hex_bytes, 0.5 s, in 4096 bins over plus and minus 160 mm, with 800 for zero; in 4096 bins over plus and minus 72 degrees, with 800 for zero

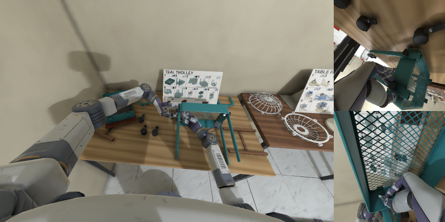R 98 532 444, -82 -45 36, 12 48 87, 0, tips 17 39 124, 17 52 126, 7 44 65, -10 43 57, -22 41 53. L 53 517 453, 100 0 -8, 6 -72 69, 26, tips 15 -26 124, 24 -67 125, 6 -67 126, -10 -41 64, -21 -39 58. Base. Head 5 49. Camera 678, 0 76 65, 100 0 0

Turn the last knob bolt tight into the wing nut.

800800800800800800FFF8008008008008008008008008008008008008008008007FE8057FE8017FF7D5C7F7FE7D280080082C80080182A7FD7FF80C8097FD80280F800800800800800
